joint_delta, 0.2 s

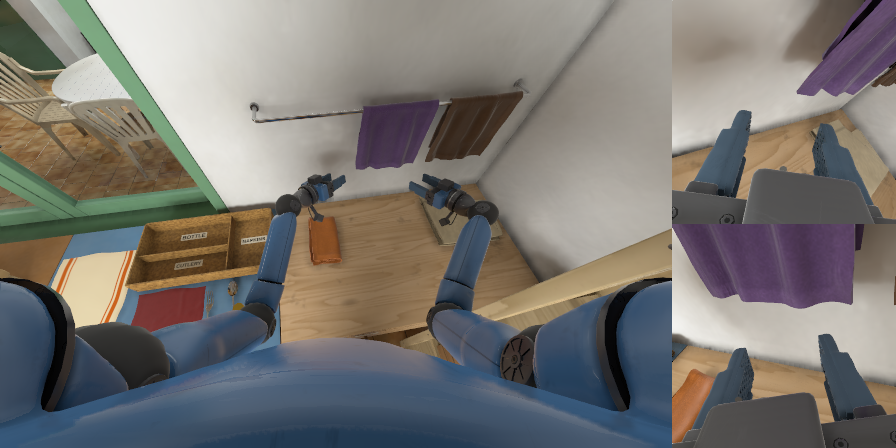R joints 27 13 94 66 -70 -62, 640 -288 1104, 78 56 -27, 57 -82 -5, 56. L joints -10 12 94 44 -42 -20, 664 2 1095, 74 -61 -27, -50 -77 39, 54. Torso joints 787. Base. Head 0 58. Camera 99 0 1698, 53 0 -85, 0 -100 0

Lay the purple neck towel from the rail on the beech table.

R526547400574486419500 L495500477569535383504 B500500500
